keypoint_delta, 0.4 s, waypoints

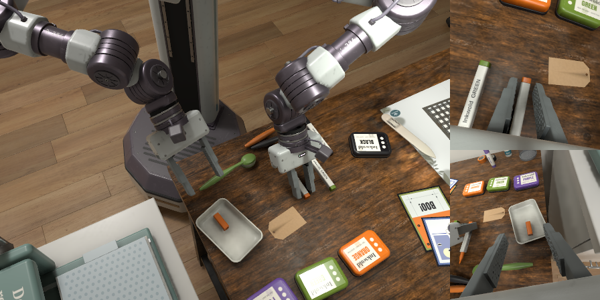R -37 681 349, 46 66 -60, -79 0 -61, 60. L 186 788 375, 26 82 -51, -89 0 -45, 27. Camera 1553, 0 85 53, 100 0 0

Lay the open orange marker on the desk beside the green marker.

R500501500 L500487501497500497505500502
